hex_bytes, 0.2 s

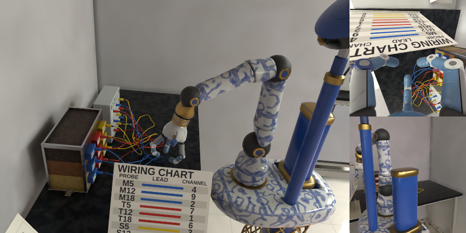R 13 697 898, -30 95 -9, -78 -19 60, 42, tips 0 -29 133, 25 15 133, -25 15 133. Base. Camera 990, 4 50 86, 100 -7 0

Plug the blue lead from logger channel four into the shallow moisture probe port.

88271779B837813748B4B800800800800800800800800800800800800
